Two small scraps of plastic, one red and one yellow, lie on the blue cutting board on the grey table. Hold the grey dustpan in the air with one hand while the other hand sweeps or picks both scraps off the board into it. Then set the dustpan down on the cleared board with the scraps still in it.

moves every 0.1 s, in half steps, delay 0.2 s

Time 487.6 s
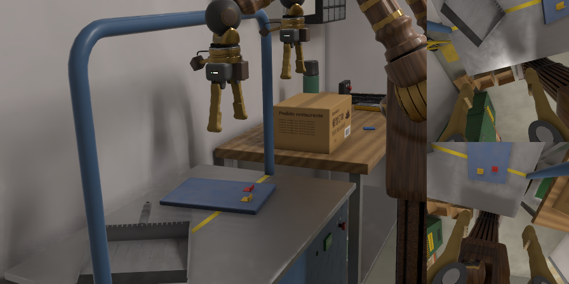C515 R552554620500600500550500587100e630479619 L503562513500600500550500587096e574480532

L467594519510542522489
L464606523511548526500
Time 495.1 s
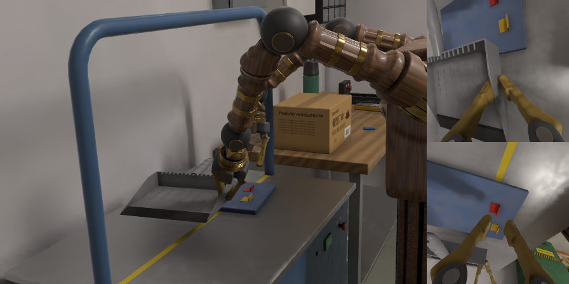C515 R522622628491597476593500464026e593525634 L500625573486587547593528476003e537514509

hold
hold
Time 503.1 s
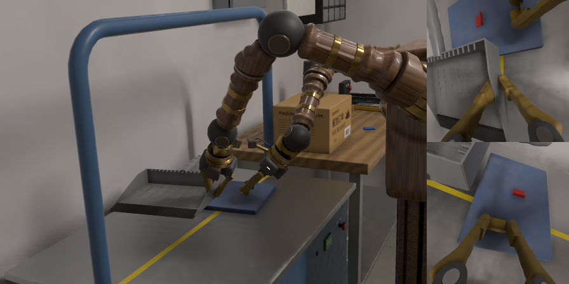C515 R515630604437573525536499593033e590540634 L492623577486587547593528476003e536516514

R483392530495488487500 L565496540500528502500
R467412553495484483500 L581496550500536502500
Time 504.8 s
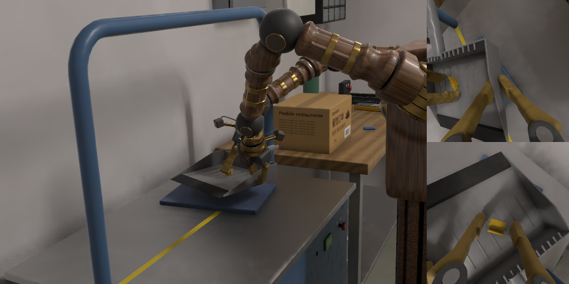C515 R501623626454589505512500599050e594543647 L524623599512587548569528433003e538515526

R506422499504508509500e502480500 L483496485502492502500
R507412495504510509500 L464496470502482502500
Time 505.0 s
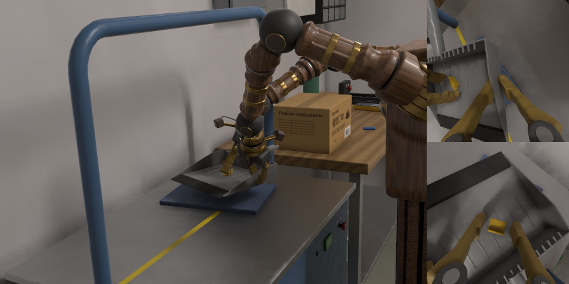C515 R501622625454588506513500599050e594543648 L524623599512587548569528433003e538515526

R513416483504512511500 L441496456502470502500
R519436474505514515503 L424496445502464502500e489518486
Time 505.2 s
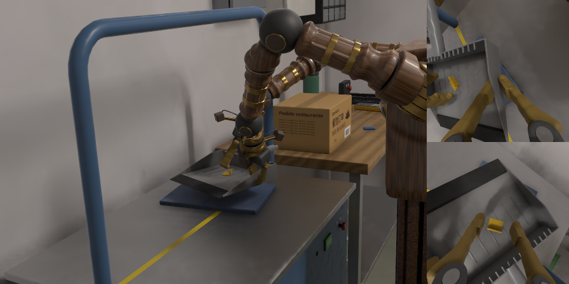C515 R501614626451587508515499599050e596536649 L522623598511587548570528435003e538515524

R521486473506518519500 L417496441502460502500e489520486
R519538480504520522503 L415496437501458504500e490520488
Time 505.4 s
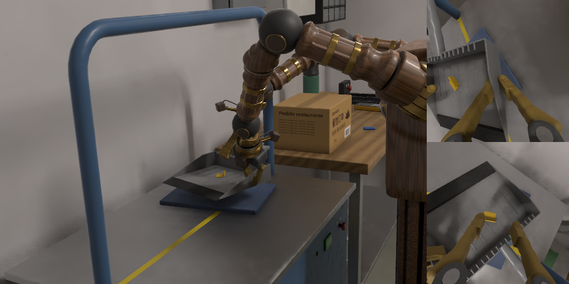C515 R502607625448585511519499598050e597530648 L517623594506587549576528441003e537515521

R512576490504520522500 L413498437501458504500e488524488
R507590497504520522500 L415498439500460502500e489524494
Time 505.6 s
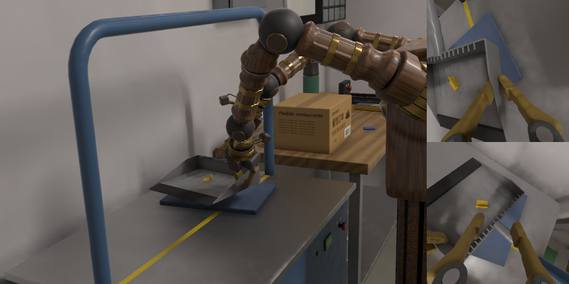C515 R503606623445582514523498597053e597529647 L511623590502587550581528449003e537515520

R506580499504516520500 L427496447500464502500e488526500
R506562499503512516500 L445496458500472502500e489526506
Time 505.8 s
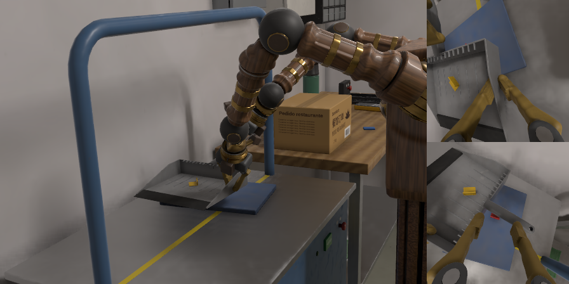C515 R503612622441578519529499596053e595530645 L503623585495587549587528459003e537515517

R506536501 L468494473e490524512
R506516499501504504500 Le489524518
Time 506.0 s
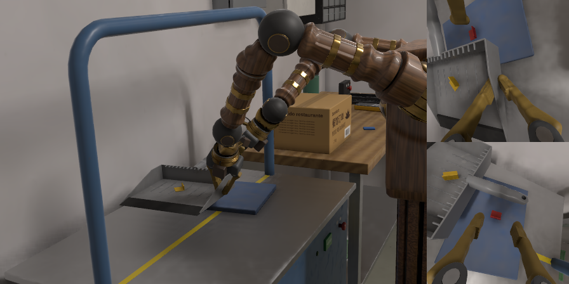C515 R503619622437575523534500594053e593535643 L496623580490587549591527469003e537515515

hold
hold
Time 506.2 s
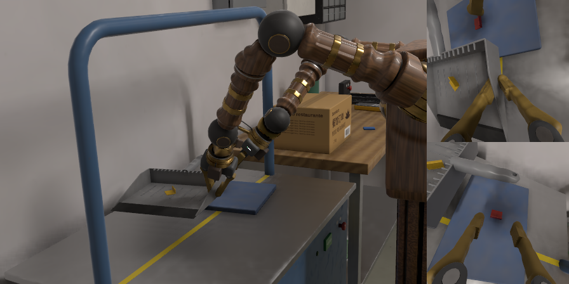C515 R503624622435572525537500593053e592539642 L492623577487587548593527476003e537516514

L504498497
hold
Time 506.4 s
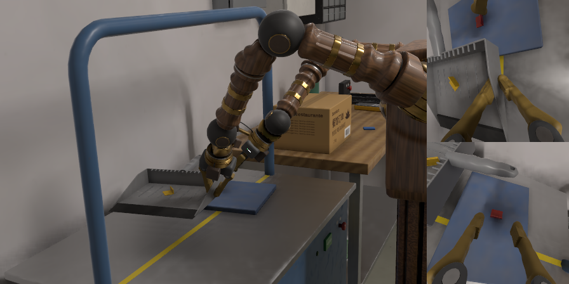C515 R503624622435572526537500593053e592539641 L492623577487587548593528476003e537515514

hold
R496512503
R485526509
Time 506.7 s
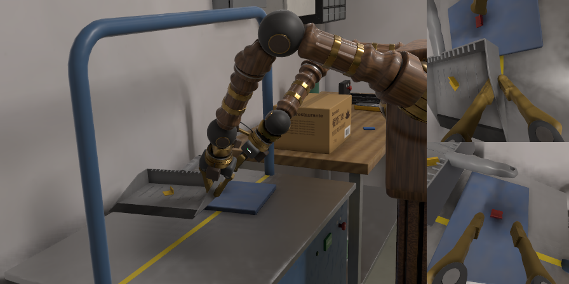C515 R503624622435572526537500593053e592539641 L492623577487587548593528476003e536515514

R474542513
R470548516
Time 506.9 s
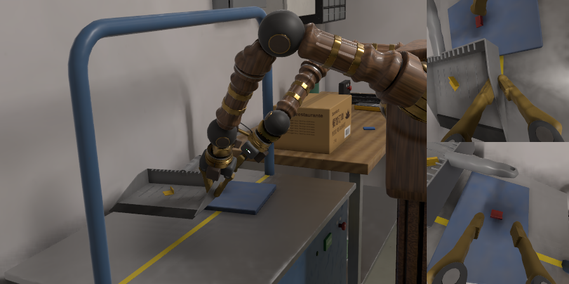C515 R502625622435572526537500593053e592540641 L492623577487587548593528476003e536515514

R472548514
R478542510502502500500
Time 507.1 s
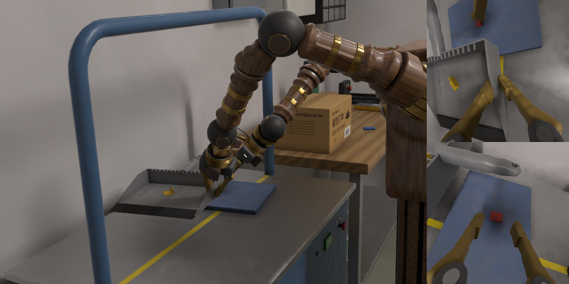C515 R499629623435572526537500593053e591543640 L492623577487587548593528476003e536515514

R485532509
R494522503500500500500
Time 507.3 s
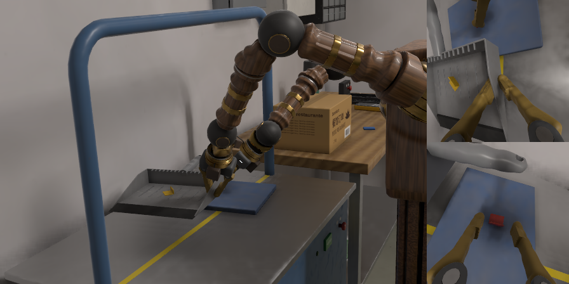C515 R496634625436572526537500593053e591548638 L492623577487587548593528476003e536515514

R500510502
hold
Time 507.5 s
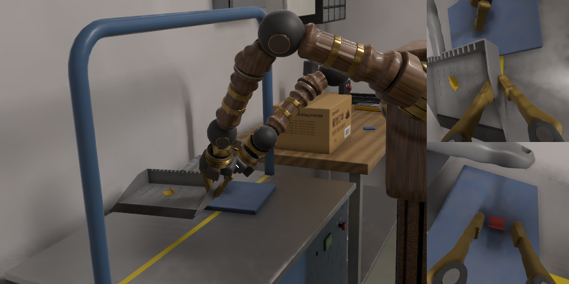C515 R494637625436572527538500593053e590553635 L492623577487587548593528476003e536515514

R508498498
R510498498500500500477
